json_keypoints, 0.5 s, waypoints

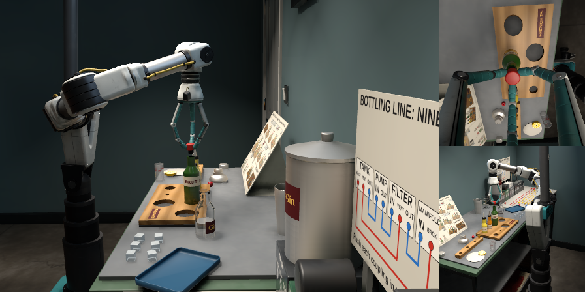R 499 -305 226, -2 1 -100, -84 54 2, 23, tips 0 -16 198, 16 10 199, -15 10 199. Base. Camera 616 -1605 481, -2 98 -19, 100 2 -2
{"arm": {"points": [501.0, -306.3, 345.9, 516.6, -316.4, 225.4, 480.7, -293.5, 226.4], "thumb": [0.0, -16.4, 197.8], "index": [16.0, 9.6, 198.7], "middle": [-15.2, 9.8, 198.8]}, "base": [0.0, 0.0, 0.000]}

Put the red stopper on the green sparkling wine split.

{"arm": {"points": [502.4, -305.9, 333.3, 519.6, -317.0, 212.8, 480.6, -292.0, 213.9], "thumb": [0.0, 9.0, 188.5], "index": [-22.0, -12.4, 178.7], "middle": [21.4, -11.3, 179.8]}}
